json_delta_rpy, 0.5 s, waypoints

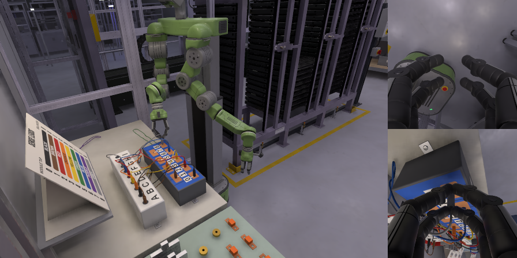R 379 190 952, 22 38 -90, -87 50 0, 0, tips 19 -5 147, 18 6 147, -18 5 146, -18 -11 147. L 3 490 669, 0 1 -100, 89 47 0, 24, tips 18 20 146, 18 -20 147, -18 -20 147, -18 20 147. Base. Camera 934 1129 1586, -56 -67 -49, -74 67 -6

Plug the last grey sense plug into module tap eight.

{"right": {"position": {"x": -1.5, "y": -2.0, "z": -23.5}, "rotation": {"roll": -0.5, "pitch": 0.4, "yaw": 0.0}, "thumb": {"thumb_x": 0.0, "thumb_y": 16.8, "thumb_z": -8.9}, "index": {"index_x": 0.0, "index_y": -24.9, "index_z": -14.5}, "middle": {"middle_x": 0.0, "middle_y": -21.9, "middle_z": -11.8}, "ring": {"ring_x": 0.0, "ring_y": 23.8, "ring_z": -11.8}}, "left": {"position": {"x": -0.3, "y": -0.1, "z": 0.1}, "rotation": {"roll": 0.0, "pitch": 0.1, "yaw": 0.0}, "index": {"index_x": 0.0, "index_y": 0.1, "index_z": -0.1}, "middle": {"middle_x": 0.0, "middle_y": 0.1, "middle_z": -0.1}, "ring": {"ring_x": 0.0, "ring_y": -0.3, "ring_z": -0.1}}, "base": {"forward": 0.1, "left": -0.1, "turn_left": 0.0}}
